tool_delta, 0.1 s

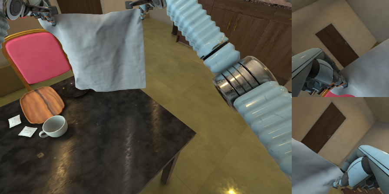R -15 196 648, -8 94 34, -21 -34 92, 0, tips 18 75 126, 19 89 126, 7 69 67, -10 64 58, -22 62 51. L -340 197 574, -8 94 33, 21 34 -92, 0, tips 20 -82 126, 18 -94 128, 6 -63 72, -10 -65 58, -22 -63 51. Head 3 46. Camera 1378, 0 72 69, 100 0 0

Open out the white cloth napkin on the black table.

R500500500500500500501t500518492i504480492m500500499r499500500l501500500 L500500500t498481490i504525489m501499499r500500500l501500500 E500500
